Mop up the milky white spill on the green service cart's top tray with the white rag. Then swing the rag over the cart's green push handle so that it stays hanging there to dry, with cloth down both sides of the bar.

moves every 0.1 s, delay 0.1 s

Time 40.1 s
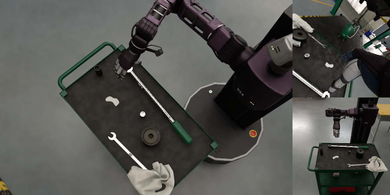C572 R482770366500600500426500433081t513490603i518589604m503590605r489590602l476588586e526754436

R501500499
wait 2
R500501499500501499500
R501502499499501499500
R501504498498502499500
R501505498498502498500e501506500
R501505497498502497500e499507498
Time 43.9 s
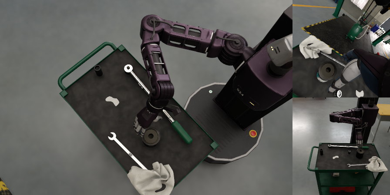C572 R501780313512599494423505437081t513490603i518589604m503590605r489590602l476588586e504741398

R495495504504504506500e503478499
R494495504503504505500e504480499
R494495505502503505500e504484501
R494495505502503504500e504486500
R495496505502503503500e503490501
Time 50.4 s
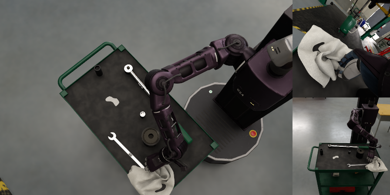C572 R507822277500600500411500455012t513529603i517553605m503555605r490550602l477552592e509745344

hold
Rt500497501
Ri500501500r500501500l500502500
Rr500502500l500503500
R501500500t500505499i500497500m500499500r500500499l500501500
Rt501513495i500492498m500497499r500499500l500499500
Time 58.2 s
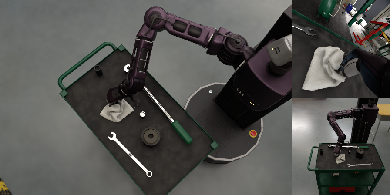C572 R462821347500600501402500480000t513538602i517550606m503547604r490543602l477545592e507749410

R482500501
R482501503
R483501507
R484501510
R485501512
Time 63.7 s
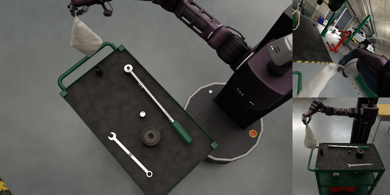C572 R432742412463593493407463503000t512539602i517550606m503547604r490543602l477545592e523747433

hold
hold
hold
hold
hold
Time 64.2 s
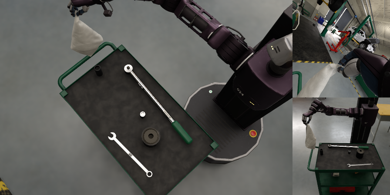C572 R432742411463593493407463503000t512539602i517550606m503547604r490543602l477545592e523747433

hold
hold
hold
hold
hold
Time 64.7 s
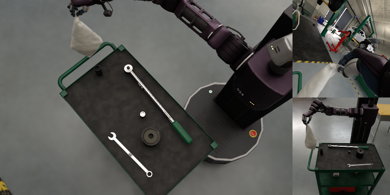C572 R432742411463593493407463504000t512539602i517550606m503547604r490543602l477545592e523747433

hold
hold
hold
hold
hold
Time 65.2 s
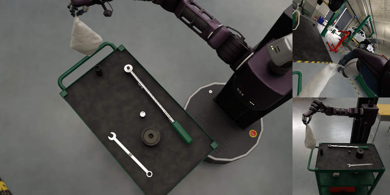C572 R432742411463593493407463504000t512539602i517550606m503547604r490543602l477545592e523747433

hold
hold
hold
hold
hold
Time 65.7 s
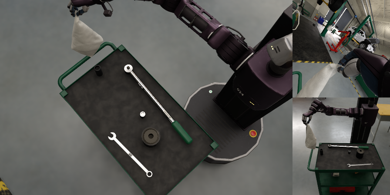C572 R432742411463593493407463504000t512539602i517550606m503547604r490543602l477545592e523747433

hold
hold
hold
hold
hold
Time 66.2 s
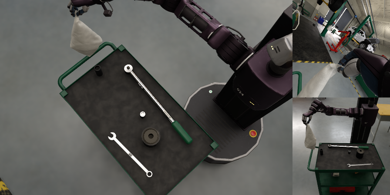C572 R432742411463593493407463504000t512539602i517550606m503547604r490543602l477545592e523747433

hold
hold
hold
hold
hold
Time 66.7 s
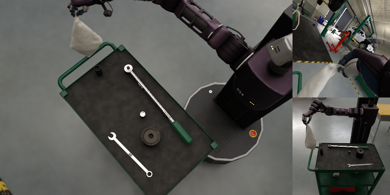C572 R432742411463593493407463504000t512539602i517550606m503547604r490543602l477545592e523747433

hold
hold
hold
hold
hold
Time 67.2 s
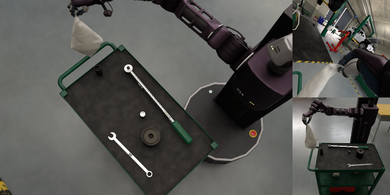C572 R432742411463593493407463504000t512539602i517550606m503547604r490543602l477545592e523747433

hold
hold
hold
hold
hold
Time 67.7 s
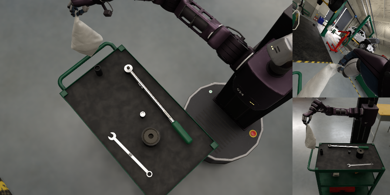C572 R432742411463593493407463504000t512539602i517550606m503547604r490543602l477545592e523747433

hold
hold
hold
hold
hold
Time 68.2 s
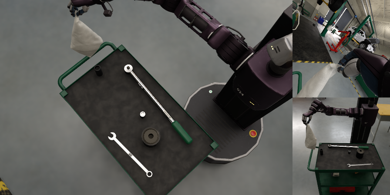C572 R432742411463593493407463504000t512539602i517550606m503547604r490543602l477545592e523747433

hold
hold
hold
R501512500500501500500
R501525500500502500500
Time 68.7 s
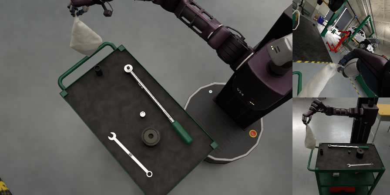C572 R432743411463593493407463504000t512539602i517550606m503547604r490543602l477545592e523748433

R501537500501502500500
R502542500501503500500
R502545499501503500500
R503543498500503500500e509521506
R504541496500503500500
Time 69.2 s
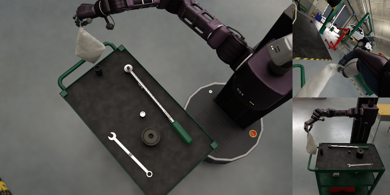C572 R432765412463593496407463508000t512539602i517550606m503547604r490543602l477545592e528758437

R506539494500503500500
R507537492501503500500
R508536492501504500500
R506536493501504499500e504500503
R504536495500504499500e501493502
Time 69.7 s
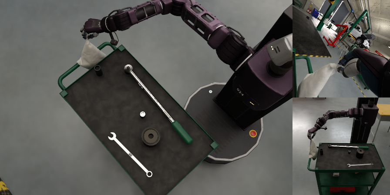C572 R435786409463593500408463514000t512539602i517550606m503547604r490543602l477545592e531763439

R499533501501504499500e498490500
R492528509501504499500e492487496
R482515519501505500500e488483493
R474505527501506500500
R471504530501506499500
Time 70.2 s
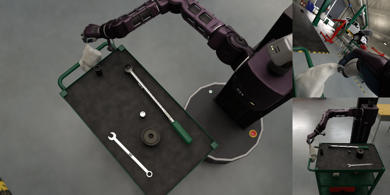C572 R428797416464593504409464522000t512539602i517550606m503547604r490543602l477545592e527755437

R472510530501507499500
R474518528501508499500
R477526525502508500500
R484532516502507500500
R491538509502506500500e481519469
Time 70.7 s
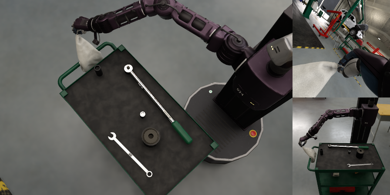C572 R416809430467594510412466532000t512539602i517550606m503547604r490543602l477545592e514752423

R496541504501505500500e487528473
R500541502501504499500
R502536500501504499500
R502526499501503500500
R502513499
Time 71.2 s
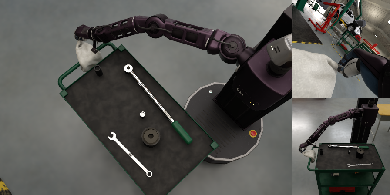C572 R415830431469594514414466538000t512539602i517550606m503547604r490543602l477545592e509766410

R502504499
hold
hold
hold
hold
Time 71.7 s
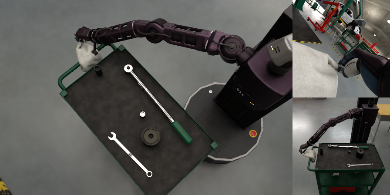C572 R415830431469594514414466538000t512539602i517550606m503547604r490543602l477545592e509767408

R502498499
hold
hold
hold
hold
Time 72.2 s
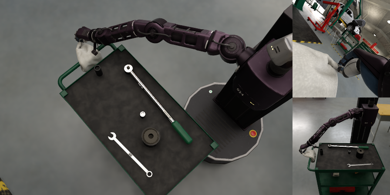C572 R415830431469594514414466538000t512539602i517550606m503547604r490543602l477545592e509767409

hold
hold
hold
hold
Rt502509496i500490496m500499499r500503500l499503500
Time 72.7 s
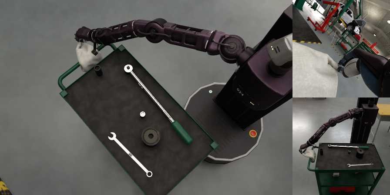C572 R415830431469594514414466538000t512539602i517550606m503547604r490543602l477545592e509767409

Rt501495501i500500499m500505501r500508500l499508500
Rt501484502i500506500m500509501r500509500l500509500
Rt501482503i500507500m500509501r500508500l500508500
Rt501485501r500508500l500507500
Rt500494501m500502500l500505500
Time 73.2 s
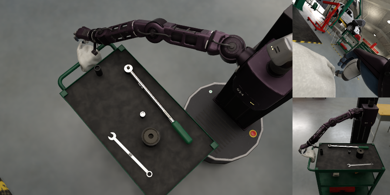C572 R415830431469594514414466538021t513523605i518556606m503557605r490554602l477556592e509767409

Rt500499500
R502497500t500496500i500505500m500505500r500506500l500506500
R503488499t500486500i500515500m500515500r500515500l500514500
R503478499l501513500
R503467500r500510500
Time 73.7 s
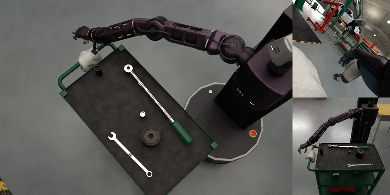C572 R415825431469594514414466538045t513511605i518569606m503569606r490569602l477570592e509763412

R502461500t500498500i500501500m500501500r500502500l500502500
R502456499t500494500i500505500m500505500r500506500l500504499
R502454499
R501454499
R501457499
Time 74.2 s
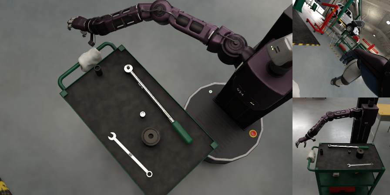C572 R415803431469594514414466538060t513503605i518576606m503576605r490577602l477575591e514753423

R501465499l500501500
R501475500
R501487499
Rl500501500
hold
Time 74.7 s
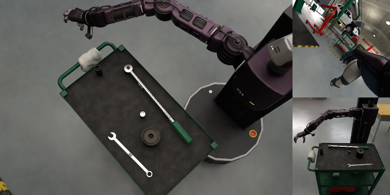C572 R415792431469594514414466538061t513502605i518576606m503576605r490577602l477577591e516751425

Rl500501500
hold
hold
hold
R501500499
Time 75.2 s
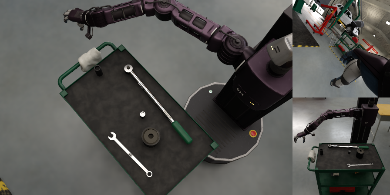C572 R415792431469594514414466538061t513502605i518576606m503576605r490577602l477578591e516751425

hold
hold
R501499499
hold
hold
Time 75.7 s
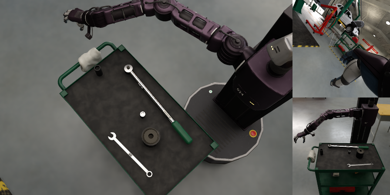C572 R415792431469594514414466538061t513502605i518576606m503576605r490577602l477578591e516751425

hold
hold
hold
hold
hold
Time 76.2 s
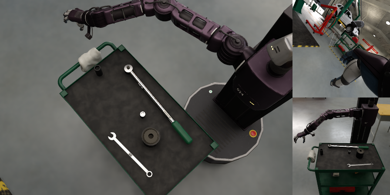C572 R415792431469594514414466538061t513502605i518576606m503576605r490577602l477578591e516751425

hold
hold
hold
hold
hold
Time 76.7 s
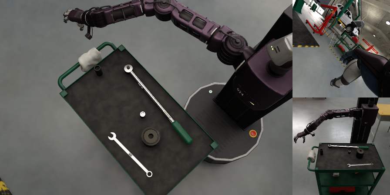C572 R415792431469594514414466538061t513502605i518576606m503576605r490577602l477578591e516751425

hold
hold
hold
hold
hold
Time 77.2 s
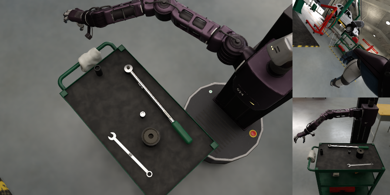C572 R415792431469594514414466538061t513502605i518576606m503576605r490577602l477578591e516751425

done
